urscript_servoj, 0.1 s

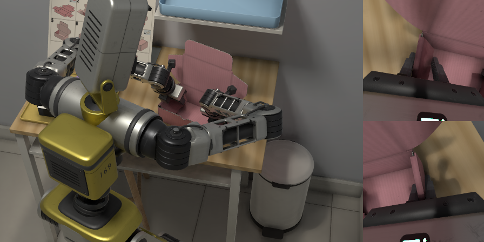R joints 79 31 -110 97 46 -59 84, 513 -121 19, 48 0 -88, 1 -100 0, 9. L joints 69 26 -95 96 40 -72 81, 512 74 37, 50 0 -86, 1 -100 0, 39. Torso joints 375. Base. Camera -767 -771 1457, 59 38 -71, 53 -85 -1
servoj([1.3802, 0.5444, -1.9195, 1.6855, 0.7974, -1.0369, 1.4641]) # right
rq_move(234) # right
servoj([1.2115, 0.4580, -1.6554, 1.6752, 0.6911, -1.2481, 1.4158]) # left
rq_move(164) # left
set_torso([0.375])
set_base([0.000, 0.000, 0.0000])

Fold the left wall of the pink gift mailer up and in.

servoj([1.3450, 0.5362, -1.9347, 1.6659, 0.7319, -1.0093, 1.4995]) # right
rq_move(255) # right
servoj([1.1943, 0.4787, -1.6581, 1.6656, 0.6820, -1.2183, 1.4035]) # left
rq_move(165) # left
set_torso([0.374])
set_base([0.000, 0.000, 0.0001])
